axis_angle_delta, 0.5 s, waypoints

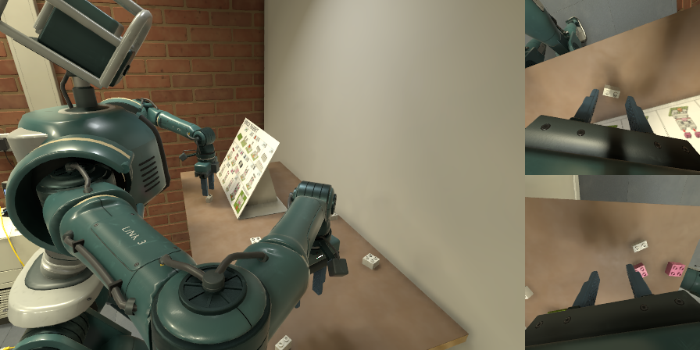R 404 -281 851, 0 0 -100, -96 -27 0, 48. L 290 340 810, 0 0 -100, 51 86 0, 48. Base. Camera 191 -659 1287, 28 88 -39, 95 -30 0

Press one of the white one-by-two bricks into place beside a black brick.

left position: -0.2 -0.1 -2.6; rotation: -0.60 0.37 -0.71 0.7
base: 0.0 0.0 0.0
